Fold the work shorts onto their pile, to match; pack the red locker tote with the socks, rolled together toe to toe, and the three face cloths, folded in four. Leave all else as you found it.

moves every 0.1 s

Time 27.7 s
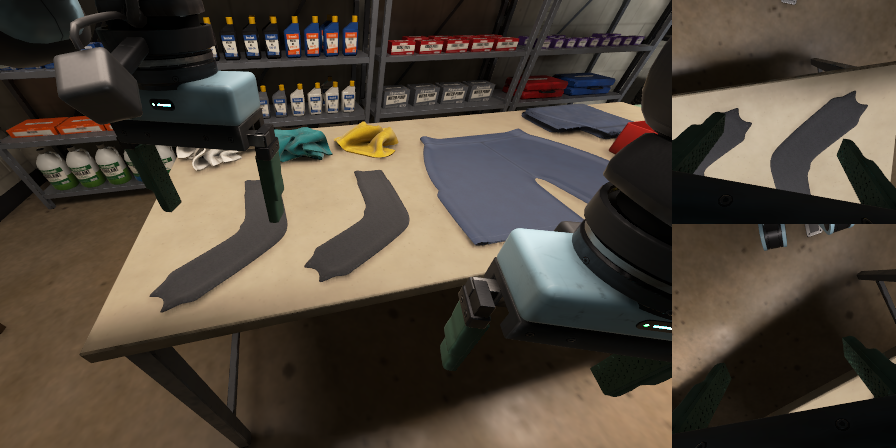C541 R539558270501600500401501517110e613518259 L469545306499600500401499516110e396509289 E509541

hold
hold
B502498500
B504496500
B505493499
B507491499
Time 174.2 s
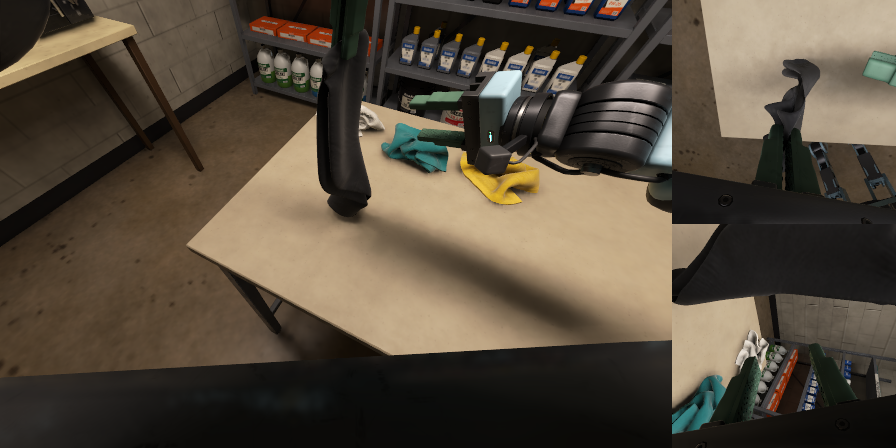C555 R533559342433535566457410503048e634537265 L502535340490599510572514432005e448502290 E497554

R496489498514492496500 L504490499502515502500
R496489497514493496500 L504491499502515501500
R497489497514495496500 L504492500502515501500
R497489497514495496500 L503493500503515501500
R497489497515495496500 L504493499503515501500
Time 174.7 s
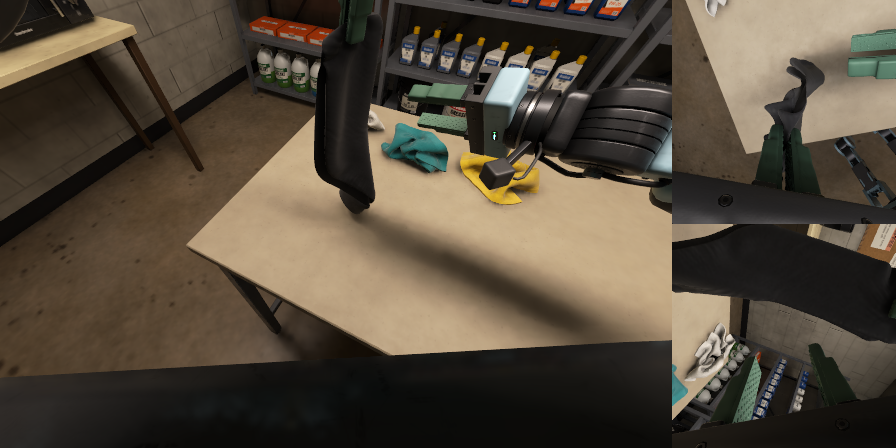C555 R531553341428523565450417475048e635538264 L504531340491598517550519416005e449500289 E497554

R497489497515495497500 L504493499503515501500
R497489497515495497500 L504493499502515501500
R497489496515495496500 L503494500502515501500
R497489496514496496500 L502494500503515501500
R497489496514496496500e500509499 L502495500503515501500
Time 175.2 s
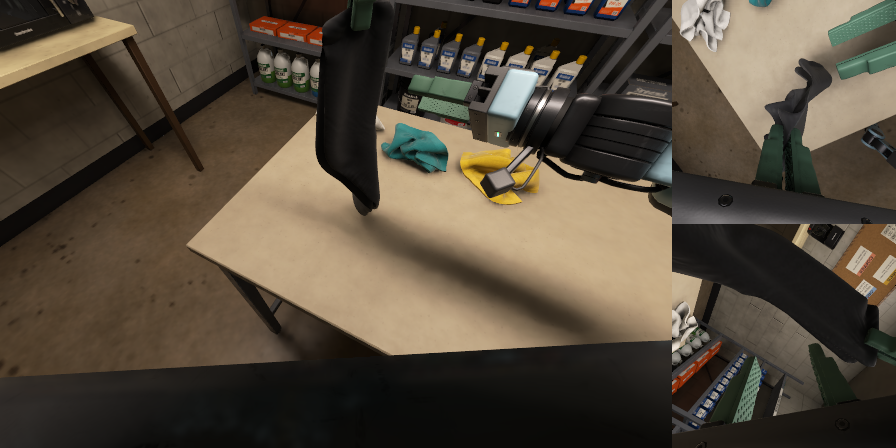C555 R529547339424512564448429452048e635540263 L506528340494597523527524407005e447499288 E497554

R497489496515495496500e500511499 L502495500502515501500
R497489496515495497500e502509498 L502496500502515501500
R498489496515495497500e500508499 L502497500503515500500
R498489495515496496500e501510498 L501497500503514500500
R498489495515498497500e501512498 L501496500502514500500
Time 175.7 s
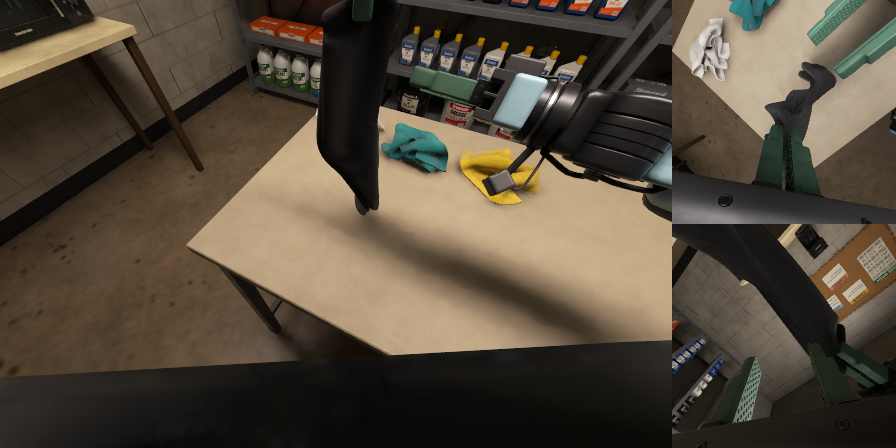C555 R528541337419501558448452429048e636545262 L507525340501596529498529404005e443498289 E497554

R498491495515498497500e500513499 L502498500501514500500
R499490495515498497500 L501498500501514499500
R500490494515498497500 L501498500502514499500
R499490493516498497500 L501497500502514499500
R499490492516498497500 L501498500502513500500
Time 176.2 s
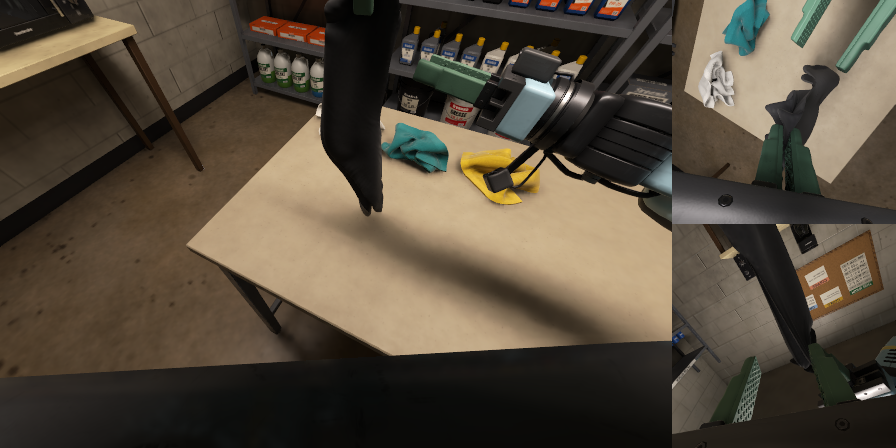C555 R527535333417490554449478417048e636551261 L508524340509595530473532409005e439499289 E497554

R500491492515499497500 L501498500502513500500
R500492493513499498500 L502499500502512499500
R500493495511498498500 L501499500501510499500
R500495496508499498500 L500500500501507500500
R500496497506500499500 L500500500501505500500
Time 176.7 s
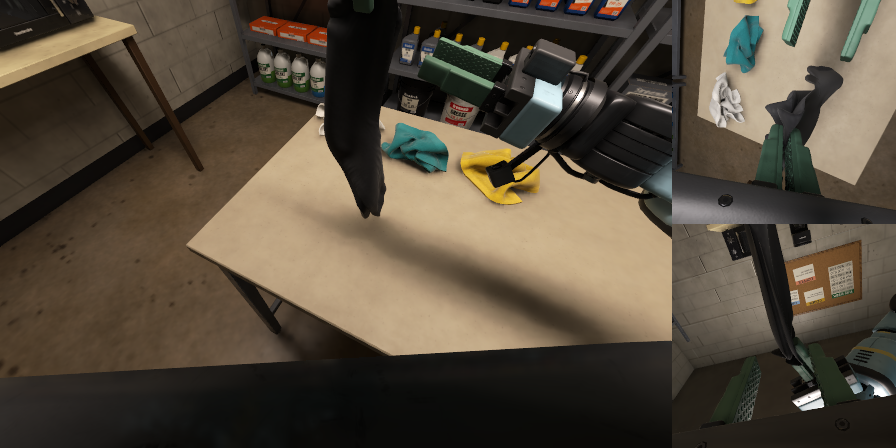C555 R527532330415483550450498413048e636554260 L508523340515594531457534416005e436500290 E497554

hold
R500499500501499500500 L500500500500501500500
R500500500
hold
hold
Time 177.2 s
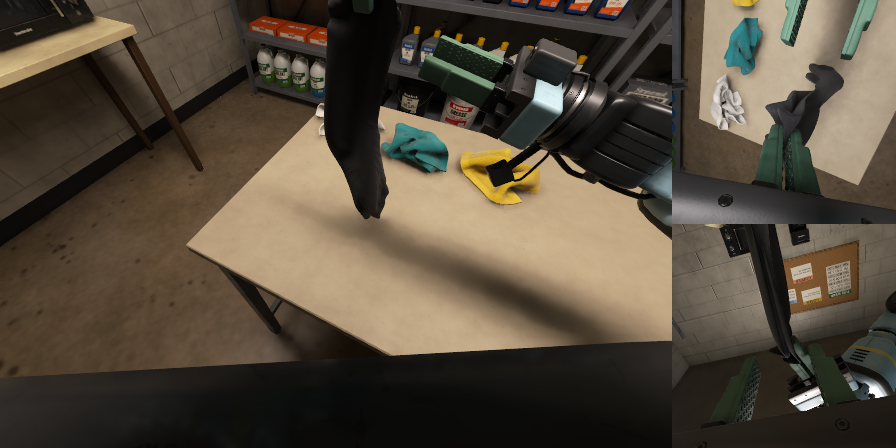C555 R527531330414482549451500413048e636554260 L508524340516594530456534417005e435501290 E497554

E499492
E495471
E491446
E489432
E491442
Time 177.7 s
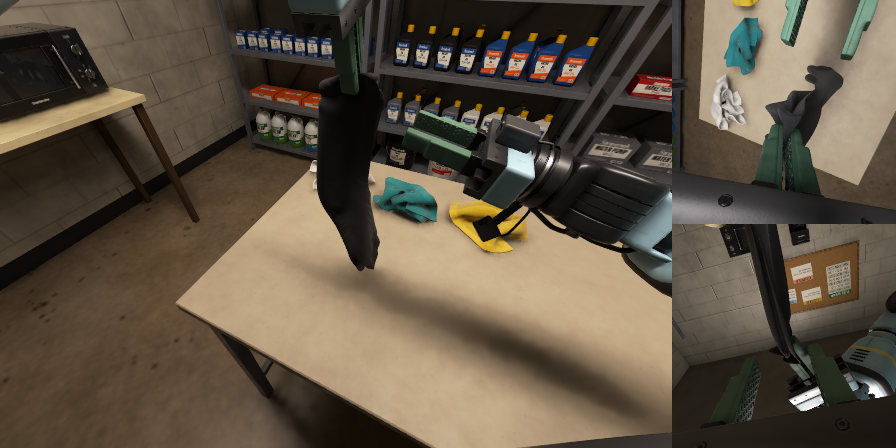C545 R524535329413482546453500412048e635558262 L505527338515594531458534416005e434504286 E495544

hold
hold
hold
hold
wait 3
R497500501
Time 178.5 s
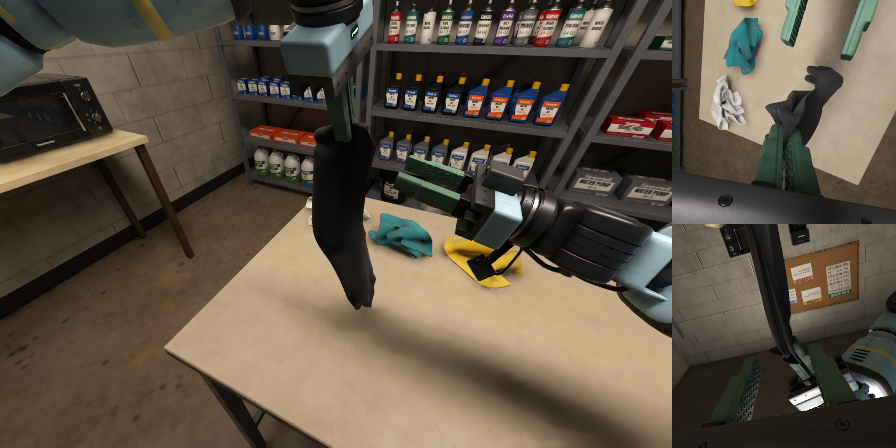C537 R522538328412482545455500411048e634561263 L503530336514594531460534415005e433507284 E494537

R494499503
R491498505500499500500
R488498506500498500500
R485498506500498500500
R484497507500498500500
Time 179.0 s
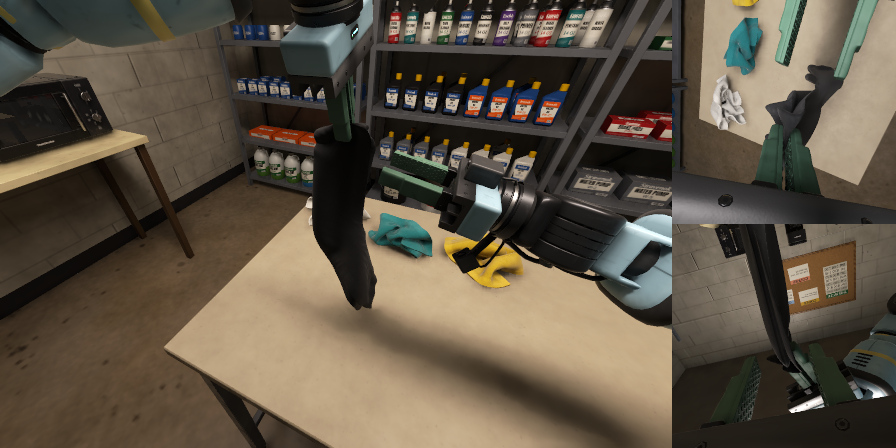C537 R517537330411482543457500410048e631560269 L503530336514594531460534415005e433507284 E494537

R484497508
R484497507501498500500
R484498507501498500500
R484498507500498500500
R483497507500498500500
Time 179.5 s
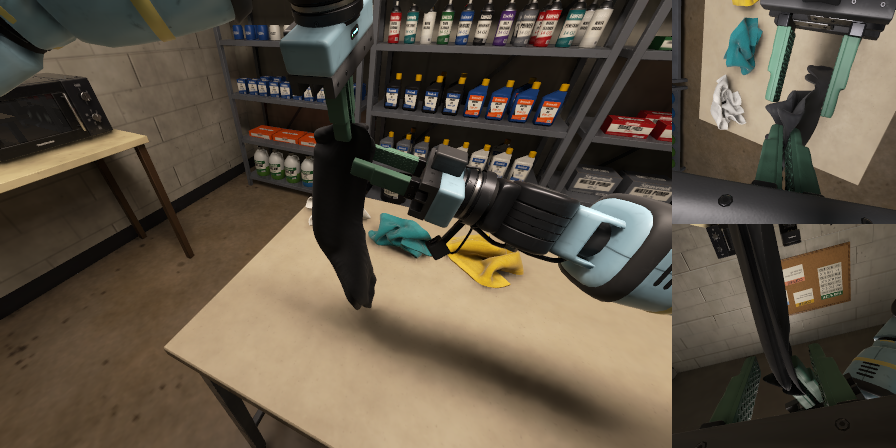C537 R508535334410482540460500408048e624559277 L503530336514594531460534415005e433507284 E494537

R484497507500498500500
R486498506
R489499506500499499497
R491499504500499499497
R494498503500499500500
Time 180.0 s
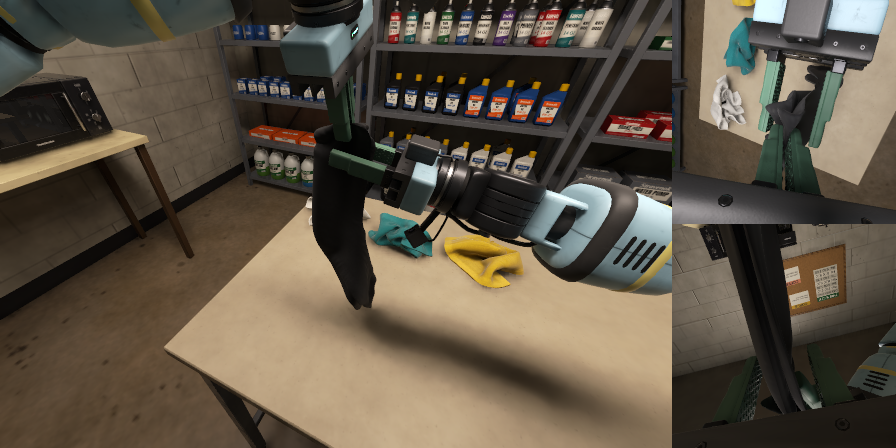C537 R501534338409482537462501407045e619557283 L503530336514594531460534415005e433507284 E494537

hold
hold
hold
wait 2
R500500500500500499497
R501499500499500498490
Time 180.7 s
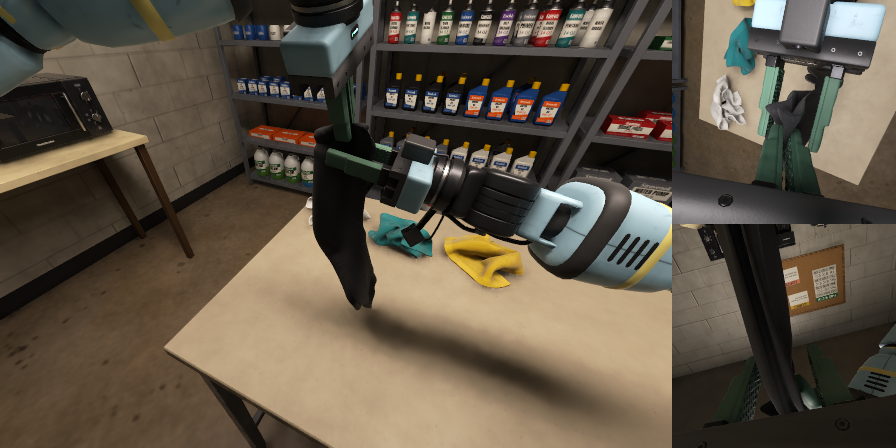C537 R501534338408483536463501407042e618557284 L503530336514594531460534415005e433507284 E494537

R502498499499500498500
R502499498498500497491
R501500499498500496500
R501499499498500495492
R502500500498500496500
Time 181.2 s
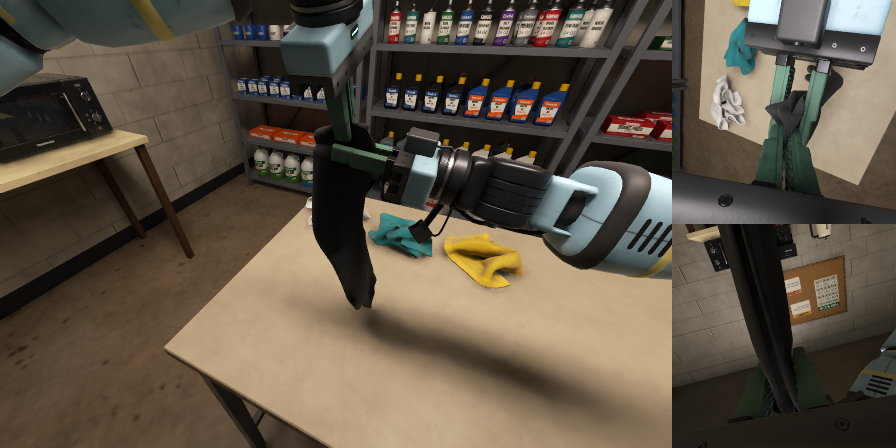C537 R501533338408489537463500407018e620548283 L503530336514594531460534415005e433507284 E494537

R501500500499501497500
hold
R500500500
hold
R500499500500500500491
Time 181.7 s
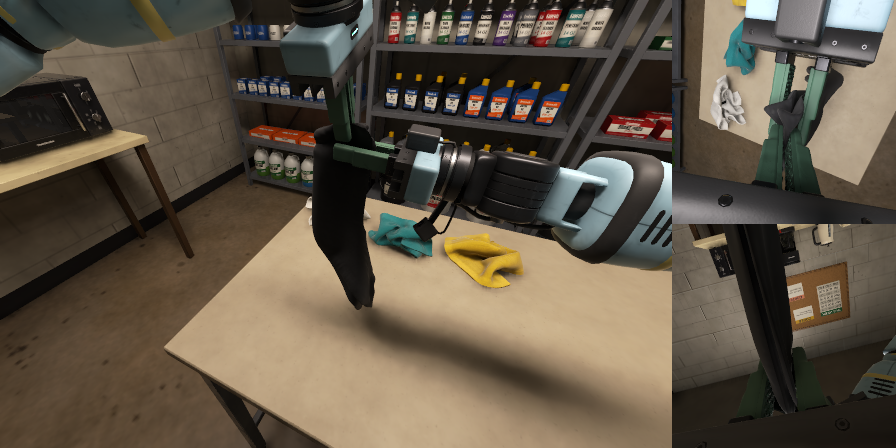C537 R502533338408492538462500408017e620545282 L503530336514594531460534415005e433507284 E494537

hold
hold
hold
hold
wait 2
R500500500500499500503
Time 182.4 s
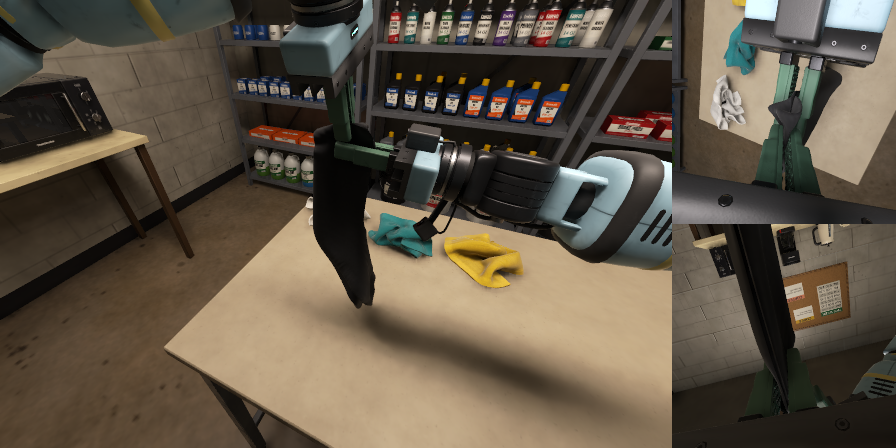C537 R502533338408492538462500408008e620544282 L503530336514594531460534415005e433507284 E494537

R500500500500499500503
R500500500500500500497
hold
hold
hold
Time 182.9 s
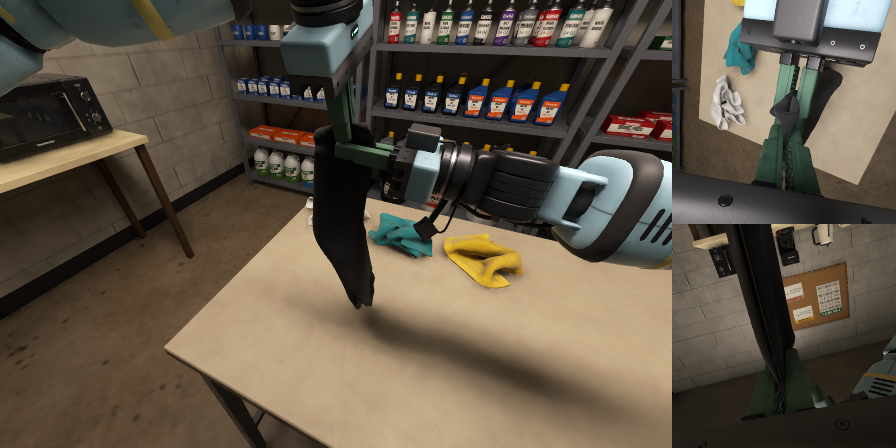C537 R502533338408492538462500407006e620544282 L503530336514594531460534415005e433507284 E494537

hold
R500500499500500500494
hold
hold
hold
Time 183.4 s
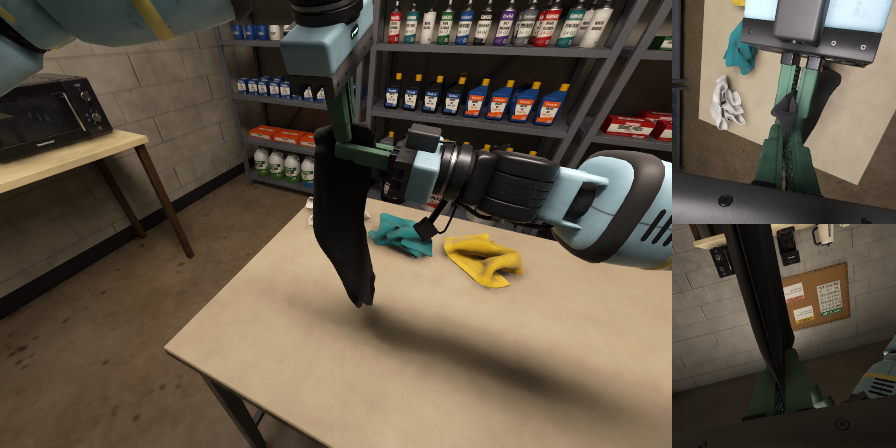C537 R502533338408492538462500408005e620544282 L503530336514594531460534415005e433507284 E494537

hold
hold
hold
hold
hold
hold
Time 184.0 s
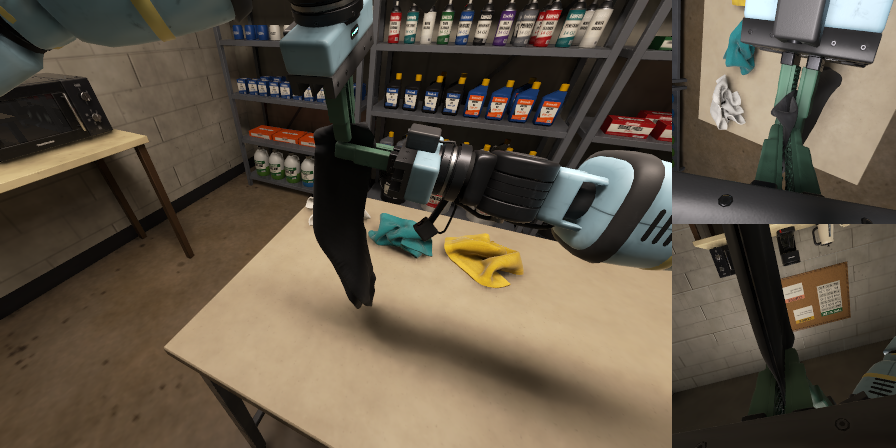C537 R502533338408492538462500408005e620544282 L503530336514594531460534415005e433507284 E494537

hold
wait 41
L500500501500500500496
L500500501500500500497
L500500501500500500509
L500499501
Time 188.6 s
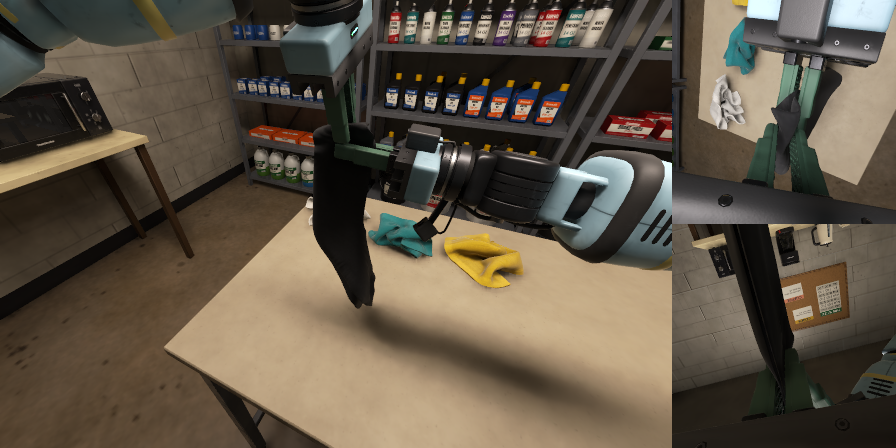C537 R502533337408492538462500407005e620544282 L503530337514594531460534415014e433507284 E494537

hold
hold
hold
hold
hold
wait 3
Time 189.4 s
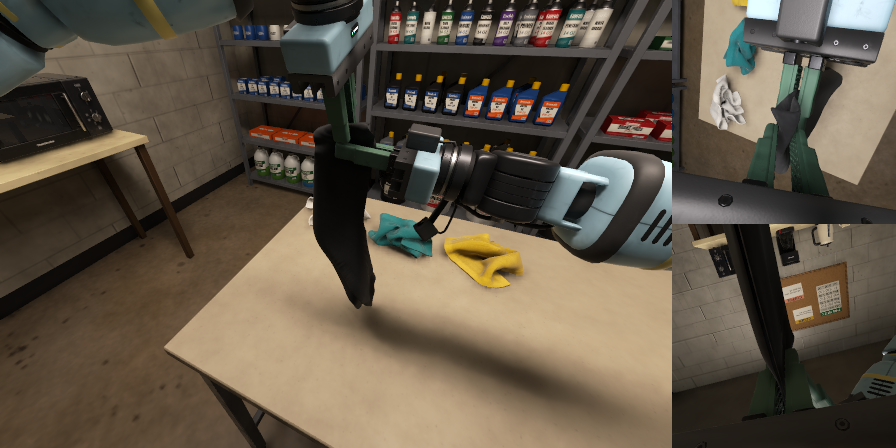C537 R502533338408492538462500407005e620544282 L503529337514594531460534415014e433507284 E494537

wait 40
L500500500500500500511
L500499500
L498493499499501499522
L495484498497502496500
L490478498495503494511
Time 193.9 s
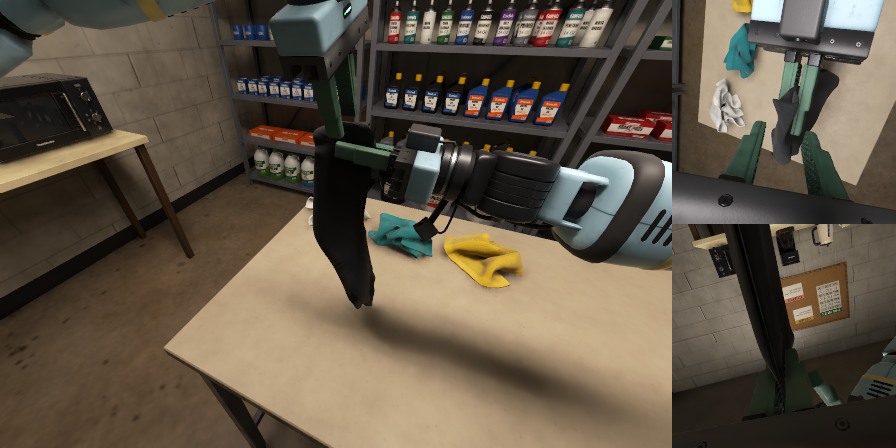C537 R502533338408492538462500407005e620544282 L502525336518594528460533415043e433506283 E494537

L486477498494503493500
L482482500494503492509
L478489504493503491500
L472495509493504490510
L466497513493504489500
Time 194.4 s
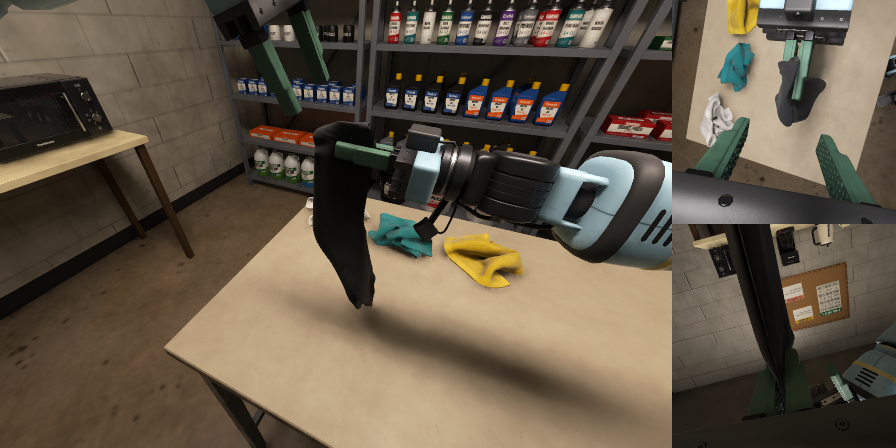C537 R502533338408492538462500407005e620544282 L490518338535593514459529413066e426507284 E494537

L465497515493504490506
L467498515494503491500
R500500500 L473498513495502493503
L479500511496502495500
L487500507
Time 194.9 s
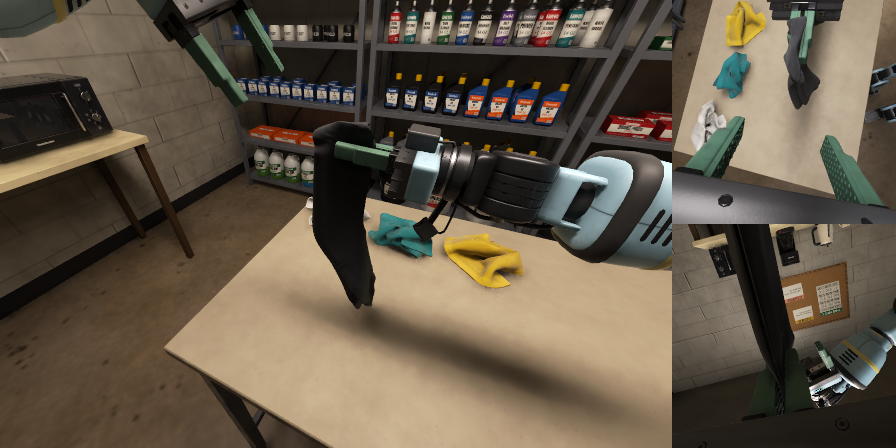C537 R502533338408492538462500407005e620544282 L475517345548588503459526413075e422511285 E494537

hold
L499499500500500500500
hold
hold
R500500500494499502500
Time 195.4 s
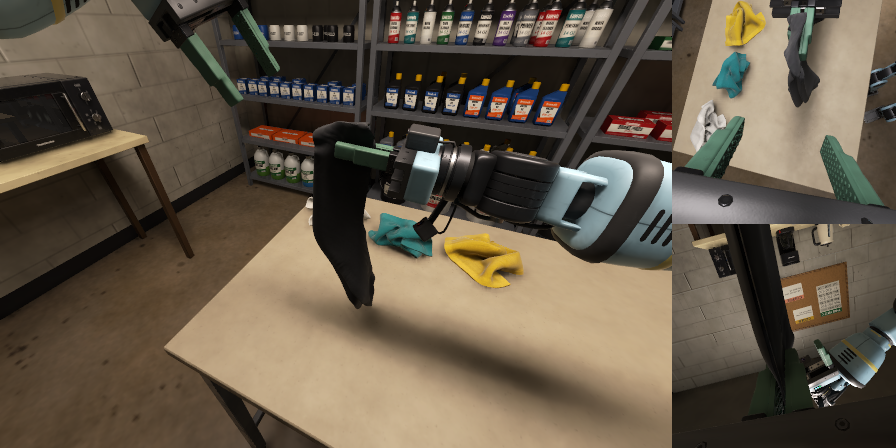C537 R502533338408492538462500407005e620544282 L474517346548588503459526413075e422511285 E494537

R500500500486499505500
R500500500478498508500
R500500500473498511500
R500499500471498512500
R500500500470497511500
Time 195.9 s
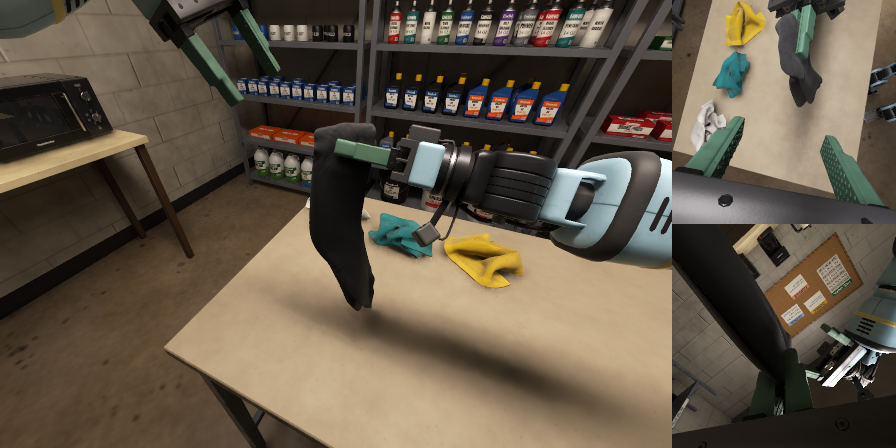C537 R502533338408492538470453417005e620545282 L474517346548588503459526413075e422511285 E494537

R500499500469497511500
R500499501470498512500
R500500500470498512500
R500500500470497512500
R501500500470497511500
